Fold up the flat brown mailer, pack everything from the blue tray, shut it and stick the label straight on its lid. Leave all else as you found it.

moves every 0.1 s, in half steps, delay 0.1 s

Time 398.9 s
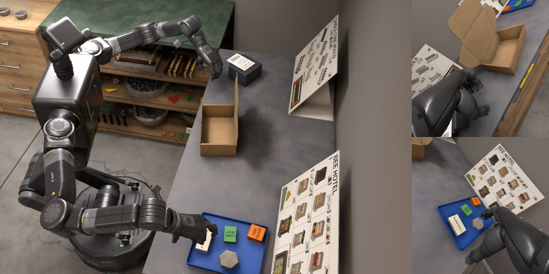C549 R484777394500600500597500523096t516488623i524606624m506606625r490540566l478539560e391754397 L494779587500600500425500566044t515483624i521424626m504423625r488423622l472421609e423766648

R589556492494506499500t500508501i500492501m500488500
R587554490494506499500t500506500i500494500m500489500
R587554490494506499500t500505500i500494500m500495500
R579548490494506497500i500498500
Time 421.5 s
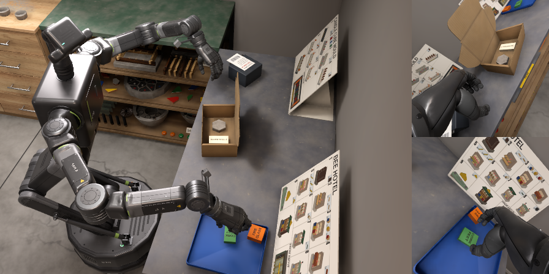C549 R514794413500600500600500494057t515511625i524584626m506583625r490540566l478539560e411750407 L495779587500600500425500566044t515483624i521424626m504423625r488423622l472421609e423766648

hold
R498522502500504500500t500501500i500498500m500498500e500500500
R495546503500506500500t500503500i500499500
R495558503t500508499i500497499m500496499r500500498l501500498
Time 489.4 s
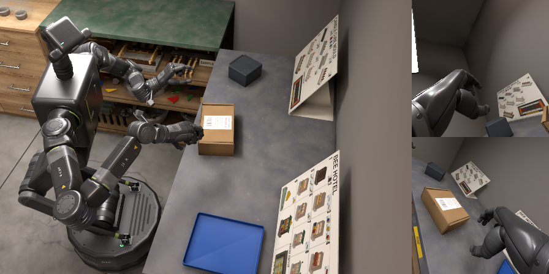C549 R478766480531594515583466543060t515509624i524584625m506584625r490540566l478539560e399749400 L475771578595521521481598488029t515483625i515423626m506457574r490459566l478461560e398812636

hold
hold
hold
hold
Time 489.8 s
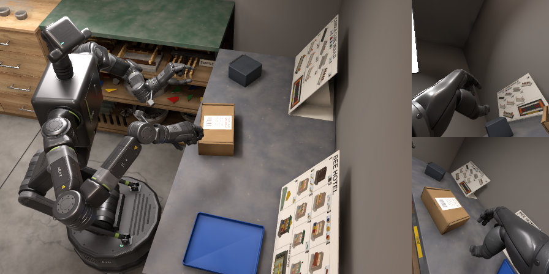C549 R478766480531594515583466543060t515509624i524584625m506584625r490540566l478539560e399749400 L475771578595521521481598488029t515483625i515423626m506457574r490459566l478461560e398812636

done
